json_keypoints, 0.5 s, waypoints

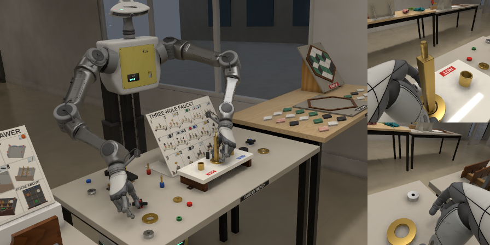R 790 -473 38, 31 29 -91, 67 -74 0, 37, tips 13 14 127, 17 87 129, 6 47 80, -11 44 71. L 723 -14 71, -13 -48 -87, -98 22 2, 29, tips 14 -19 124, 21 -79 125, 7 -48 68, -12 -46 60. Base. Camera 1820 -1029 717, -76 58 -30, 62 78 -6
{"right": {"points": [752.2, -507.3, 147.0, 770.6, -451.8, 38.4, 808.8, -494.3, 38.2], "thumb": [13.2, 13.9, 127.5], "index": [16.5, 87.3, 128.7], "middle": [6.4, 47.2, 80.0], "ring": [-10.9, 43.5, 71.1]}, "left": {"points": [737.8, 43.6, 175.0, 698.7, -8.9, 71.5, 746.6, -19.5, 70.4], "thumb": [14.3, -18.6, 123.5], "index": [20.5, -79.5, 124.6], "middle": [6.7, -48.2, 67.7], "ring": [-11.5, -46.2, 60.3]}, "base": [0.0, 0.0, 0.000]}

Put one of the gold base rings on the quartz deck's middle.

{"right": {"points": [773.4, -454.6, 147.2, 791.8, -399.6, 38.3, 830.0, -442.1, 38.3], "thumb": [13.5, 13.8, 127.5], "index": [16.5, 87.4, 128.8], "middle": [6.4, 47.4, 79.6], "ring": [-10.9, 43.7, 71.3]}, "left": {"points": [738.7, 43.8, 176.7, 692.9, -7.6, 73.9, 752.4, -20.8, 72.0], "thumb": [12.6, -9.6, 128.8], "index": [17.5, -87.5, 128.8], "middle": [6.7, -47.2, 73.7], "ring": [-11.5, -45.2, 66.3]}}
